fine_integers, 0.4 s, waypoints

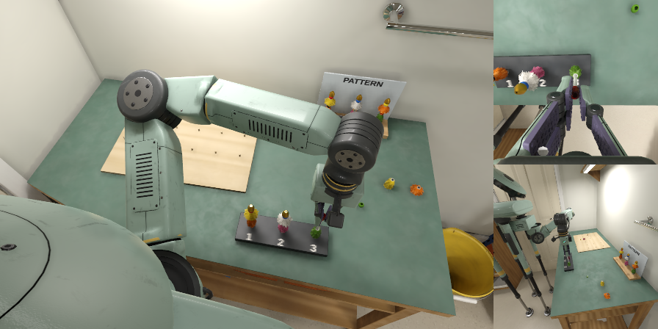R 488 -237 142, 0 0 -100, 0 -100 0, 8. Base. Camera 178 -151 738, 56 15 -82, 22 -97 -2
48798,-23718,14226,-31386,-52,5,826,0,0,0

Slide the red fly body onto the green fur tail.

48804,-23720,13835,-31390,-51,6,42,6,0,0
